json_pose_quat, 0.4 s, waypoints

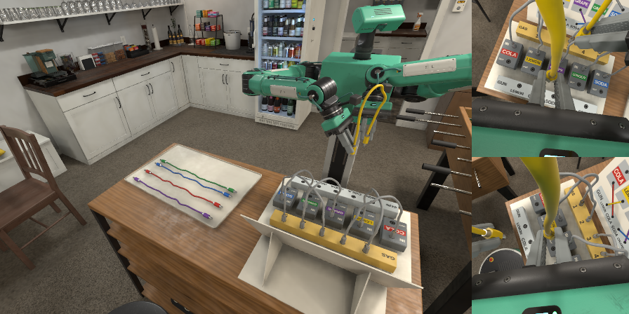R 643 81 336, 12 60 -79, 98 -20 0, 14. L 556 115 339, 61 10 -79, 17 -99 0, 14. Base. Camera 1381 110 775, -69 -44 -57, -51 86 -5
{"right": {"position": [0.643, 0.081, 0.336], "rotation": [0.207, -0.732, -0.600, -0.249], "gripper": 0.014}, "left": {"position": [0.556, 0.115, 0.339], "rotation": [0.027, -0.942, -0.082, -0.325], "gripper": 0.014}, "base": [0.000, 0.000, 0.000]}

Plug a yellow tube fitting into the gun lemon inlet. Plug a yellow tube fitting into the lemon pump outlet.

{"right": {"position": [0.643, 0.079, 0.336], "rotation": [0.208, -0.732, -0.599, -0.250], "gripper": 0.000}, "left": {"position": [0.556, 0.113, 0.340], "rotation": [0.029, -0.942, -0.081, -0.325], "gripper": 0.000}, "base": [-0.015, 0.060, 0.006]}
